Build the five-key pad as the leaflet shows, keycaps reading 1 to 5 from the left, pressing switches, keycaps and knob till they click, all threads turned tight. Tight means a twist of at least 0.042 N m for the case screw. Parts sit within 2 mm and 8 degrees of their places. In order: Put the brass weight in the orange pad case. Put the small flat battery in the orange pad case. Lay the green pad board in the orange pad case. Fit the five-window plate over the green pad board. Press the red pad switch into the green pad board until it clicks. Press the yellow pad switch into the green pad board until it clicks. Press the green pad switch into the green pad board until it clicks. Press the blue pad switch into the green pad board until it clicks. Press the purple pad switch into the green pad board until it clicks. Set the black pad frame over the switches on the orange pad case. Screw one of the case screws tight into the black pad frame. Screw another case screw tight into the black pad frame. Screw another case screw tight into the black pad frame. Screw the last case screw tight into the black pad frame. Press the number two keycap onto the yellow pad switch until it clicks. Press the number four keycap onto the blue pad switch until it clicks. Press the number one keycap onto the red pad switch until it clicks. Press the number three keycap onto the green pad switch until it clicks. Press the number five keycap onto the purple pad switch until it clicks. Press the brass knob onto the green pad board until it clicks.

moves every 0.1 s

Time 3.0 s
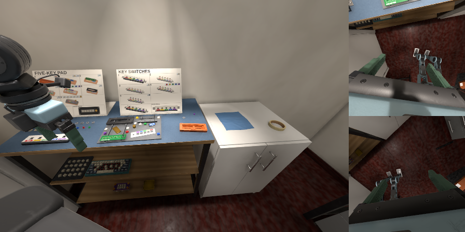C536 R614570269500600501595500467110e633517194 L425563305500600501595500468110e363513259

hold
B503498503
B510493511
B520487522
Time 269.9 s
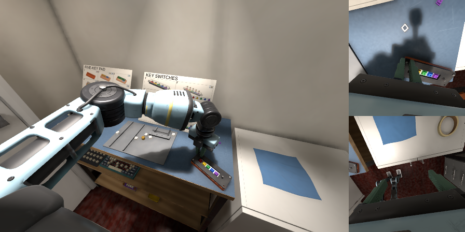C536 R614569269500600501595500467110e633517194 L529612330501600500573499432012e455540318

L500501500500501500488
hold
hold
hold
L500501500500504500500
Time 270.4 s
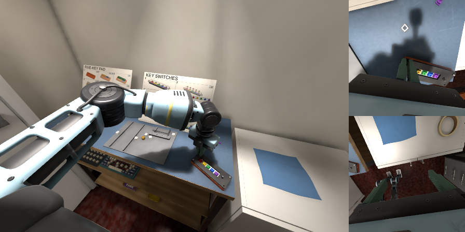C536 R614569269500600501595500467110e633517194 L529612330501600500573499431005e455540318

L500501500500523500500
L500501500500543500500
L500501500500552500500e499501500
L500501500500553500500
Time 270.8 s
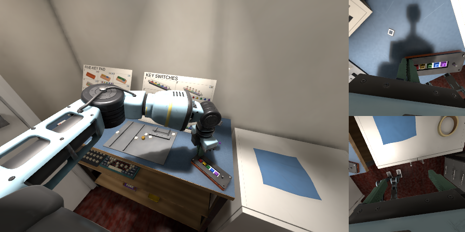C536 R614569269500600501595500467110e633517194 L529612330501600500528500404005e455541318

L500501500500554500500
L500501500500553500500e499502500
L500501500500553500500
L501501500500553500500
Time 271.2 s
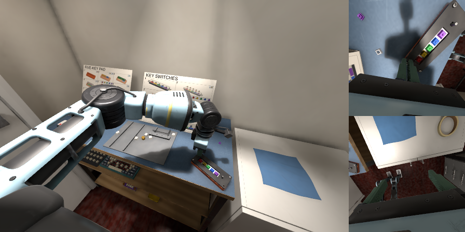C536 R614570269500600501595500467110e633517194 L529612330501600500450500414005e455543319

L500501500500553500500e500504501
L500501500500553500500
L500501499500553500500e499502500
L500501499500553500500
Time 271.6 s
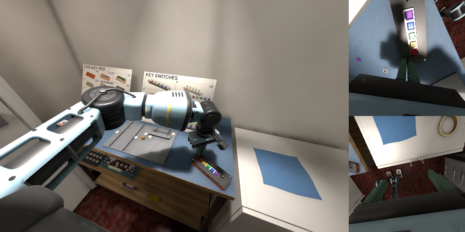C536 R614569269500600501595500467110e633517194 L529611330501600500403501477005e454544319

L500501500500553500500
L500501500500553500500e498501500
L500501500500554500500
L500501500500553500500
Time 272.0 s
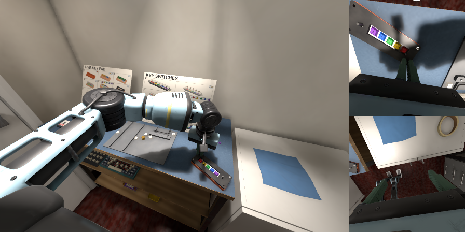C536 R614569269500600501595500467110e633517194 L529612330501600500416501555005e454545319

L501501500500553500500e499501500
L501501500500550500500
L501501500500531500500
hold
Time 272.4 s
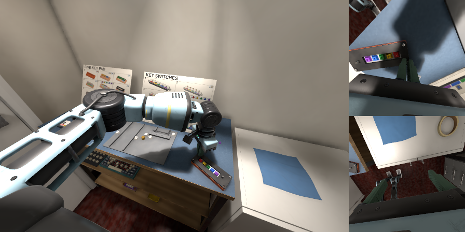C536 R614569269500600501595500467110e633517194 L529611330501600500468500595005e454545319

hold
hold
L500501500500500499510
L500501500500500499507
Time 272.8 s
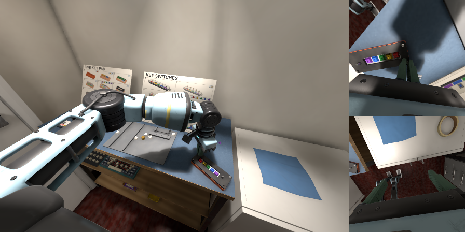C536 R614569269500600501595500467110e633517194 L529611330501600500469500595011e454545319

hold
hold
L501499499
L501495499
L496490503500490500500
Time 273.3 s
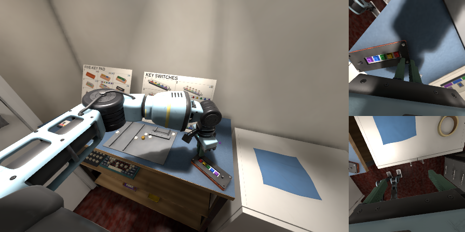C536 R614569269500600501595500467110e633517194 L529610330501600500468500595012e454545319

L487489510500473500500e490491502
L480491514500460501500e483490502
L476495516500454501500e480493502
L476498517500451500500e479497502
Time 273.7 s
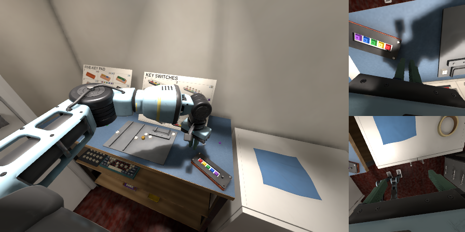C536 R614569269500600501595500467110e633517194 L520607336501600500419500558012e447542320

L478500516500451500500e483499502
L478501515500452500500e483497501
L478500515500451500500
L479499515500451500500
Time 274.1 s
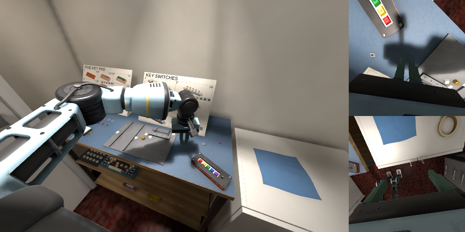C536 R614569269500600501595500467110e633517194 L511607343501600500401501488012e439541320

L479501515500451501500
L479500516500451500500e487497500
L478500516500451500500e485495499
L477500516500452500500e485497499
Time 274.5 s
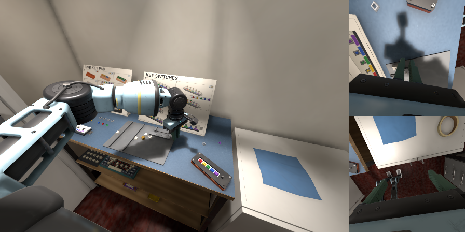C536 R614569269500600501595500467110e633517194 L501607350501600500436500423012e432540320

L476501517500451500500e483499498
L478504516500457500500e485501498
L482508513500467500500e490503499
L488508508500479500500
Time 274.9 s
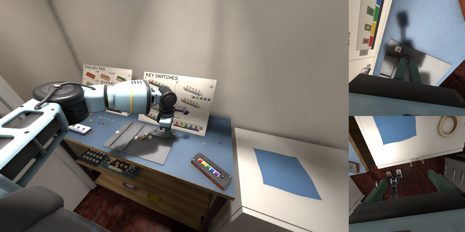C536 R614569269500600501595500467110e633517194 L492609357501600500489500401012e426540320

L495503504500491500500
hold
hold
hold
L500501500500493500500
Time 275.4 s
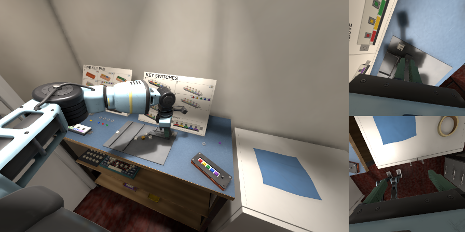C536 R614569269500600501595500467110e633517194 L491609357501600500494500400012e425541320

L500502500500485500500
L501502499500483500500
L501502500500484500500
L500503500500490500500
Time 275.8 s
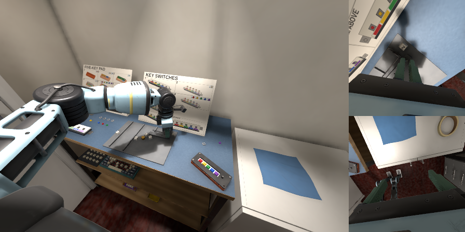C536 R614569269500600501595500467110e633517194 L492610357501600500517500401012e426542320

L500505500
L500505500
L500504500
hold
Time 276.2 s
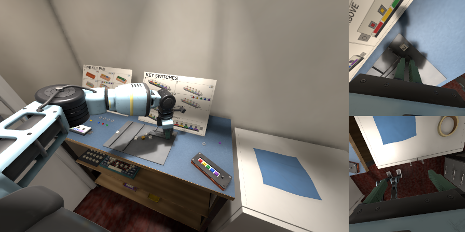C536 R614569269500600501595500467110e633517194 L492612357501600500520500402012e426543320

hold
hold
L500500500500500500488
hold
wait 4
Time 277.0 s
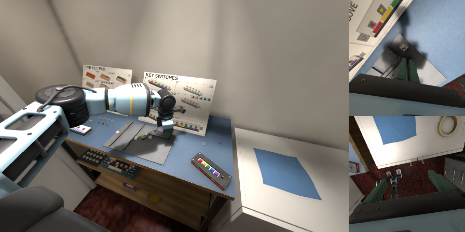C536 R614569269500600501595500467110e633517194 L492612357501600500520500402005e426543320

hold
hold
L500497500
L500491500e499492499
L503484496500494500500
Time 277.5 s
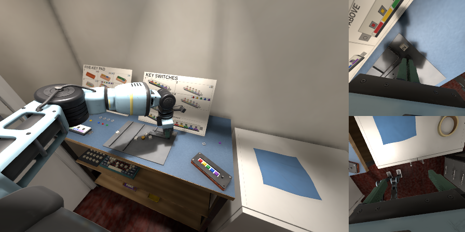C536 R614569269500600501595500467110e633517194 L492611357501600500520500402005e426541320

L510479488500484500500
L519483478500474501500
L529490468500466501500e515488500
L534497462500461500500e521491501
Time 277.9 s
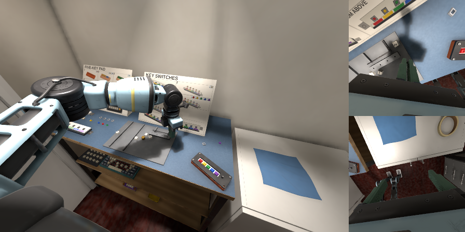C536 R614569269500600501595500467110e633517194 L500604348500600500554500416005e429536320

L533499463500459500500e522491500
L531501464500458500500
L531500464500457500500
L532500463500456500500
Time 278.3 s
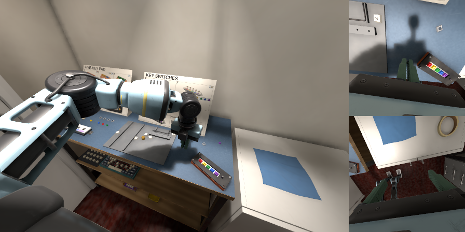C536 R614569269500600501595500467110e633517194 L514604331500600500593500464005e440533319

L533499463500455500500e530491496
L534500463500455499500e534490494
L534500461500455499500e535494493
L535500460500455499500e537492490
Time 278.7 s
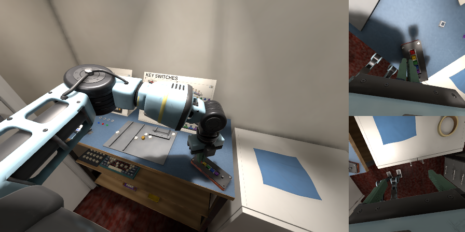C536 R614569269500600501595500467110e633516194 L529603314500600500595500531005e454529317

L534502460500457500500
L533500464500462499500
L526504471500472499500
L517506481500483500500
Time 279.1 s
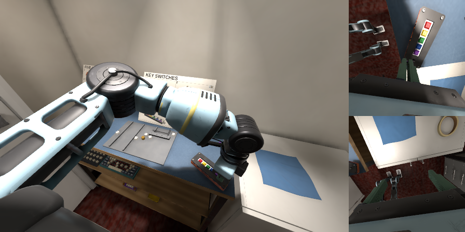C536 R614569269500600501595500467110e633517194 L543604299501600500565500576005e470528311

L508505491500492500500
L502502498
L500500500
hold
L500501500
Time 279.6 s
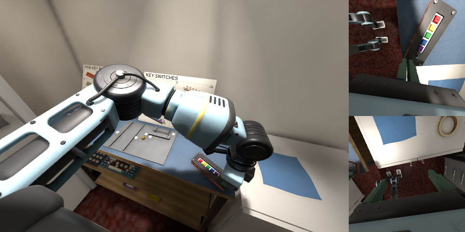C536 R614569269500600501595500467110e633517194 L545606296501600500559500581005e473529310

L500504500
L500507501
L500508501
L500508500
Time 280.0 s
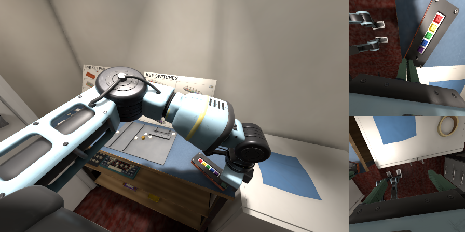C536 R614569269500600501595500467110e633517194 L545608296501600500559500581005e473530310

L501507499
L500506500
hold
hold
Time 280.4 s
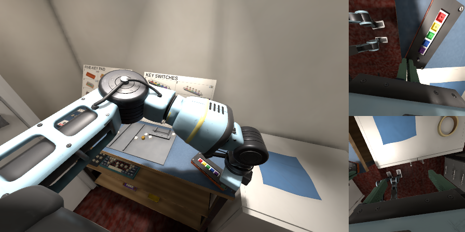C536 R614569269500600501595500467110e633517194 L545610296501600500559500581005e473532310

L500501501500522500500e498502501
L500501501500545500500
L500501500500553500500e498506502
L500501500500554500500
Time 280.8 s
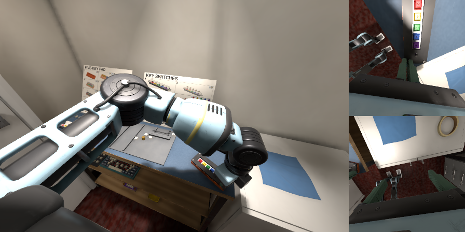C536 R614570269500600501595500467110e633517194 L545611296501600500592499539005e473534311

L500501500500554500500e498506502
L500501500500554500500
L500501500500554500500e498507502
L499501500500554500500
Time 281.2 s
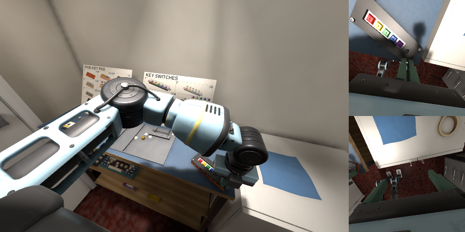C536 R614569269500600501595500467110e633517194 L545610296501600500591499459005e472536312

L499501500500554500500e499504501
L499501500500553500500
L499501500501553501500
L499501501501554501500e501503500
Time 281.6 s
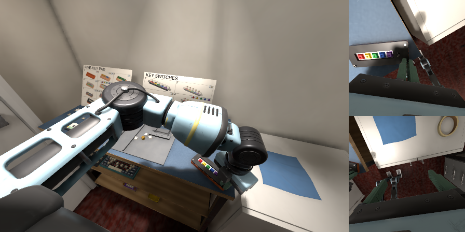C536 R614569269500600501595500467110e633517194 L545611296501600500533500405005e471539312

L499501501500554500500
L499501501500553500500
L499501501500553500500e501502500
L499501501501553500500
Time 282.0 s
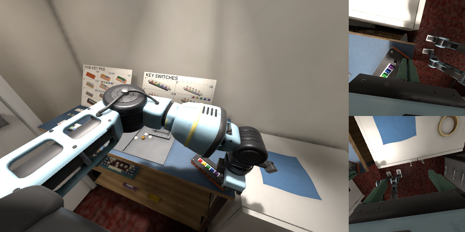C536 R614569269500600501595500467110e633517194 L545610296501600499453500412005e471540313

L499501501501554500500
L499501501501553500500
L500501501501554500500e501502500
L500501501501554501500
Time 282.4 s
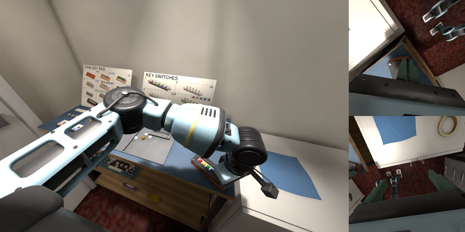C536 R614569269500600501595500467110e633517194 L545610296501600500403501474005e471542313

L500501502501554500500
L500501502500554500500e500502500
L500501502500553500500
L500501501501553500500
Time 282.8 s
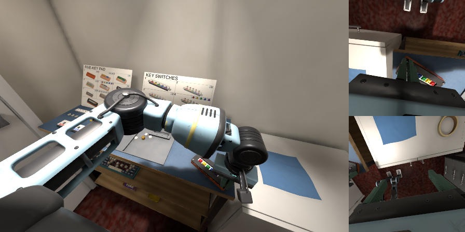C536 R614569269500600501595500467110e633517194 L545611296501600499415501553005e471543313

L500501501501554500500e500501500
L500501501500554500500
L500501501500554500500
L501501501500550499500e501501500
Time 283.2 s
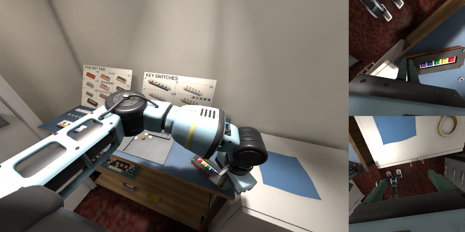C536 R614569269500600501595500467110e633517194 L545611296501600500481500598005e471544313

L501501501500531500500
hold
hold
L501501501500500499500
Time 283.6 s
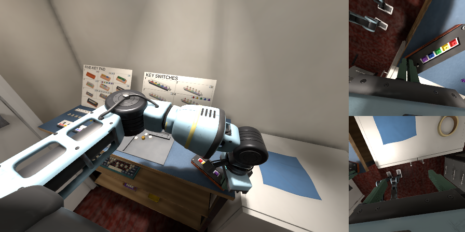C536 R614569269500600501595500467110e633517194 L545611296500600500508500600005e471544313

hold
L501501501501500500510
L501501501501500500507
hold
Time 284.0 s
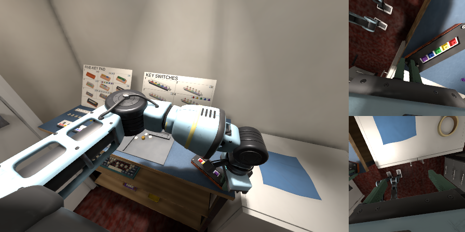C536 R614569269500600501595500467110e633517194 L545611296501600500509500600014e471544313

L500500500
L500499499500495500500
L500499499500476500500
L500500500500457500500
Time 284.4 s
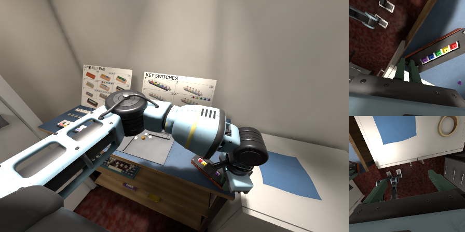C536 R614569269500600501595500467110e633517194 L545611296501600500493500600012e471544313

L500500500500448500500e499497500
L500500500500446499500
L500500500500446500500e499496500
L500500500499446500500
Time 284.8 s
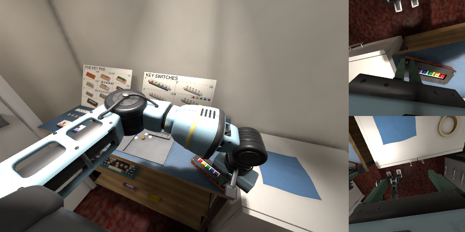C536 R614569269500600501595500467110e633517194 L545611296501600500423501563012e471543313

L500500500500446500500e499497500
L500500500500445500500
L500500500500445500500e502496499
L500500500500446500500
